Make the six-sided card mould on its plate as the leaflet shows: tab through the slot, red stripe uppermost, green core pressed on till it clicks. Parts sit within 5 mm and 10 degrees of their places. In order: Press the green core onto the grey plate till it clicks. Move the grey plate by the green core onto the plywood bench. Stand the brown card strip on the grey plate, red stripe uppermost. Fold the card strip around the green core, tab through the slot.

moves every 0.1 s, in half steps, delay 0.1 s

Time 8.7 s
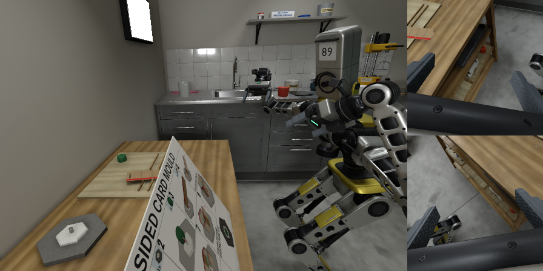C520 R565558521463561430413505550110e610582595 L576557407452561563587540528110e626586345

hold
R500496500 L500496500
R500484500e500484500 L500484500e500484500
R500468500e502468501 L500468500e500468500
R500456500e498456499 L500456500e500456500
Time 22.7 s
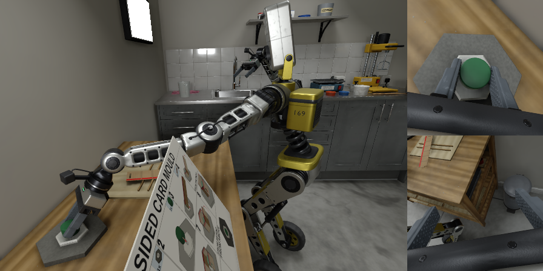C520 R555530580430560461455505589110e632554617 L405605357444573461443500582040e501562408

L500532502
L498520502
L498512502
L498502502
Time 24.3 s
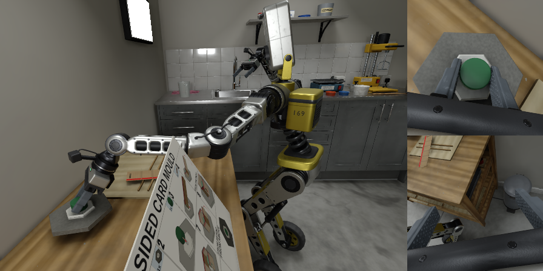C520 R554530580431561461455505589110e632554617 L405597377439575473460500592040e510564400

L529492594500532502500
L539492590500534500500
L551494581500536500500
L560494576500536502500
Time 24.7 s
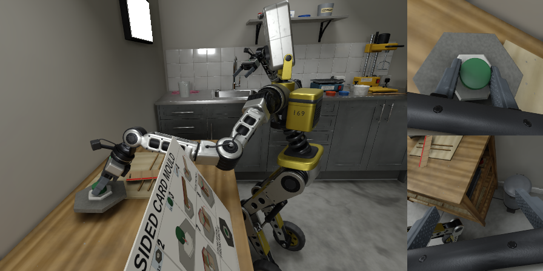C520 R554530580431561461455505589110e632554617 L413597396434575489483500599040e519574398

L572496565500534502500
L579494558500534500500
L585496546500532500500
L589496537500530500500
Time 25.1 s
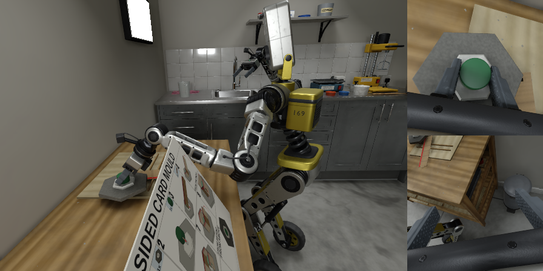C520 R554530580431561461455505589110e632554617 L432597409434574507510500599040e532584396

L591498528500528500500
L595496524500528502500
L595496517502526502500
L596498511502524500500
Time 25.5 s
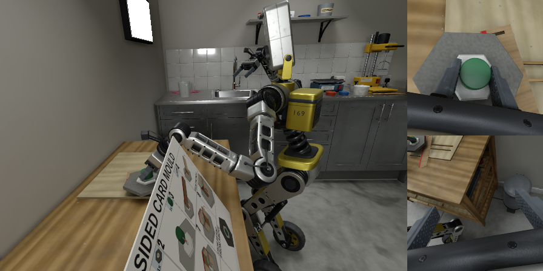C520 R554530580431561461455505589110e632554617 L449596413435574519527500596040e547591397

L597500507500524500500
L596500503500522500500
L598500499500520500500e574520522
L595504497500520500500e571524530
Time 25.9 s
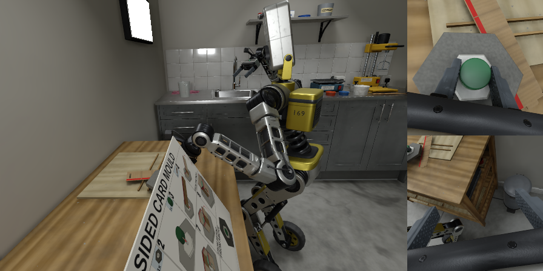C520 R554530580431561461455505589110e633554617 L469597414440574528542500591040e563595400

L593510496500520500500
L580514494502516502500
L556524495502510500500
L530530498500506500500
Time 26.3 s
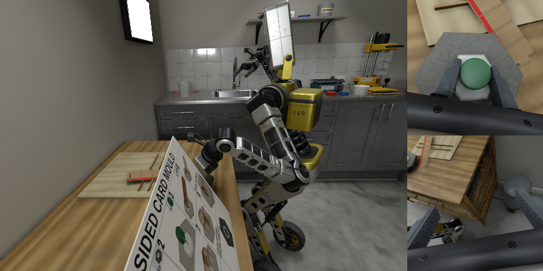C520 R554530580431561461455505589110e633554617 L485601412443574535552500585040e577598406

L513530502
L504522501
L502510500
hold
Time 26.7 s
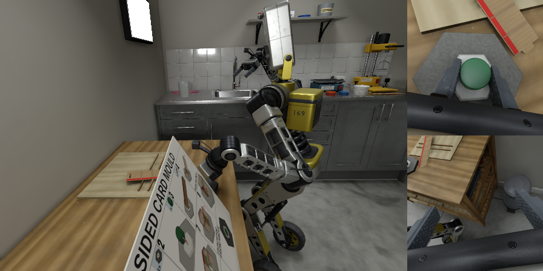C520 R554530580431561461455505589110e633554617 L487606413443574536553500585040e579599409

hold
L500502500502500500522
hold
L500502500
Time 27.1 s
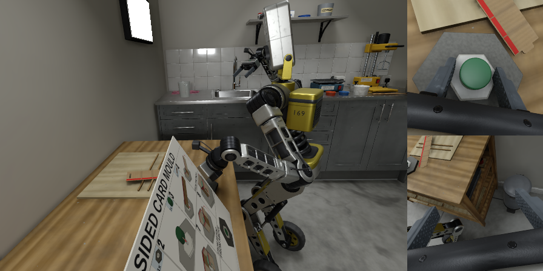C520 R554530580431561461455505589110e633554617 L487606412443574536553500585062e579599409

hold
L504492497
L511468494
L514450499500502498500
L504454528505510493500
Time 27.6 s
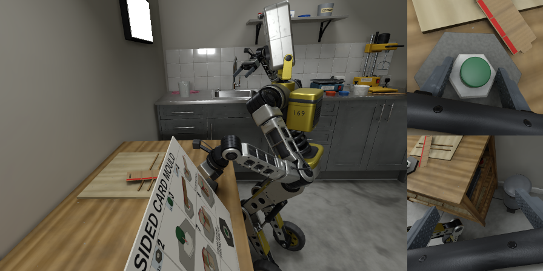C520 R554530580431561461455505589110e633554617 L488601412443574536553499585062e579597407

L488472564510518490500
L474496593514522487500
L467510609515524485500
L466512615513524485500
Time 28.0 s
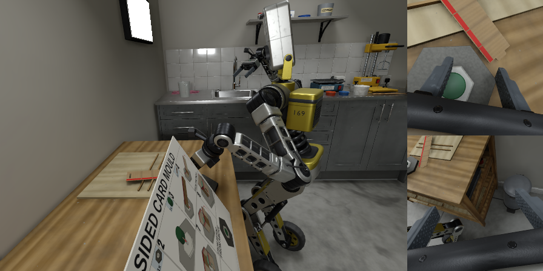C520 R554530580431561461455505589110e633554617 L485597427455575548563489577062e568595401

L468508617514524487500
L471502618512524487500
L473494618512522487500
L477486617510520490500
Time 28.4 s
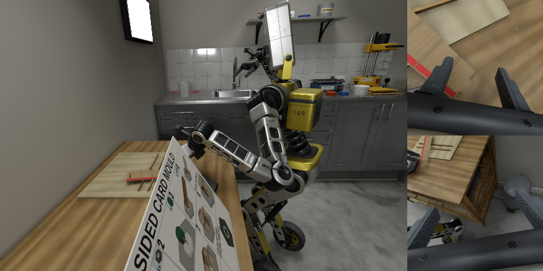C520 R554530580431561461455505589110e633554617 L478598455475574563575474561062e551594399

L481478618508520490500
L487468617508520490500
L490460612506518491500e395462513
L495450607506518491500e393446516
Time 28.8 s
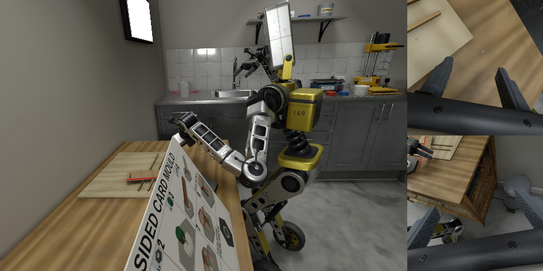C520 R554530580431561461455505589110e633554617 L475594476489572568580466550062e529587400

L500444600506518491500e399430514
L500448582507514493500e419430514
L501458557507510494500
L500476529505506497500
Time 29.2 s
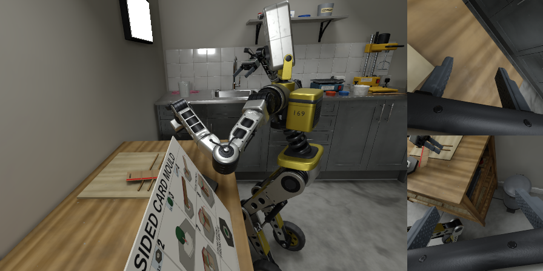C520 R554530580431561461455505589110e632554617 L475583495501570571582459539062e511573403

hold
hold
L500498502
hold
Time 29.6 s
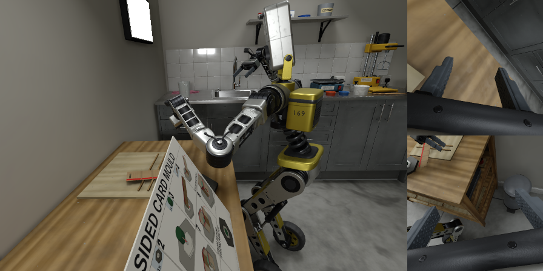C520 R554530580431561461455505589110e632554617 L475581498503569572583457537062e510572403

hold
B500500501
B500500505
B500500512
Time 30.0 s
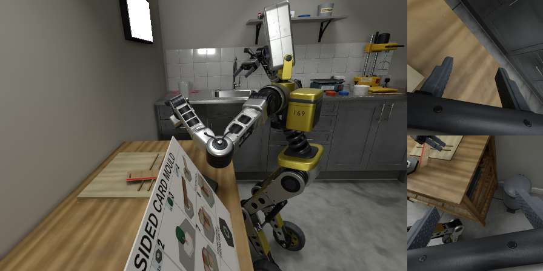C520 R554530580431561461454505589110e632554617 L475581497503569572583457537062e511572402

B500500521
L500500498 B500500529
B500500537
L500500498 B500500544
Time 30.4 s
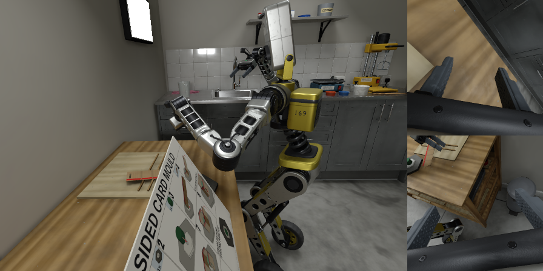C520 R547530576434561455447505585110e622554620 L475581487497569572579457544062e518572396

R498500498 B500500550
B500500556
B500500563
L500500498 B500500568
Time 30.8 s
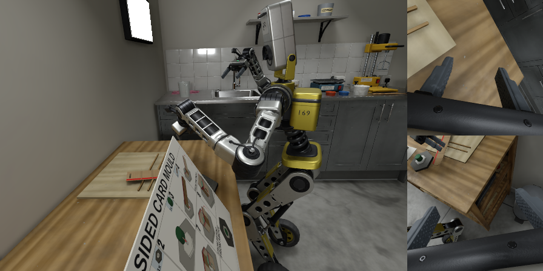C520 R533530566442561445434505575110e600554621 L478581466485569571571457556062e536572383

B500500572
B500500576
B500500580
B500500582
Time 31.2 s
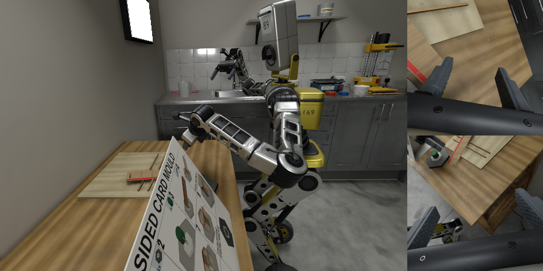C520 R519530549456561434419505558110e571554618 L487581439470569566557457571062e562573372

B500500584
B500500585
B500500585
B500500584
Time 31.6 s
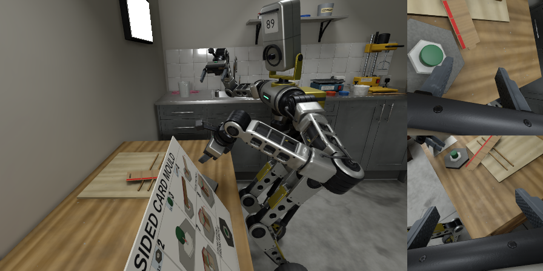C520 R507530527474561425407505536110e540554607 L504581413454569556537457582062e593573366

B500500583
B500500580
B500500577
B500500574
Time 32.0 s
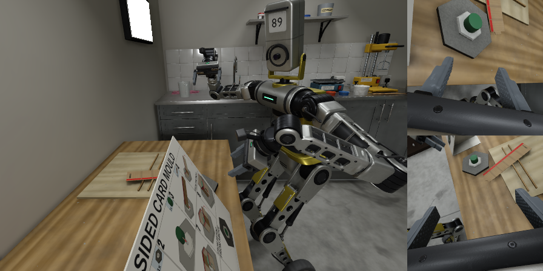C520 R501530501495561421401505510110e515554590 L528581390441569542514457589062e623573368

B500500570
B500500565
B500500559
B500500552
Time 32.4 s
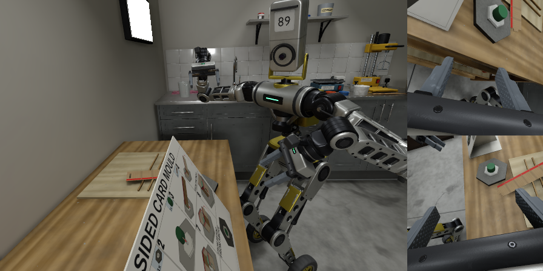C520 R501530484508561421400505493110e497554571 L546581380435569532499457590062e647573375

L498500501 B500500546
B500500539
B500500531
B500500523
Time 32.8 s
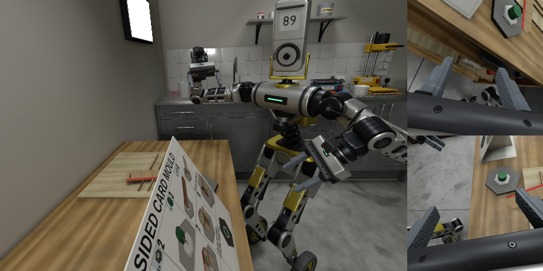C520 R503530472518561423402505481110e489554558 L561581374431569523487457590062e660573381

R499500503 B500500516
L498500501 B500500508
hold
hold
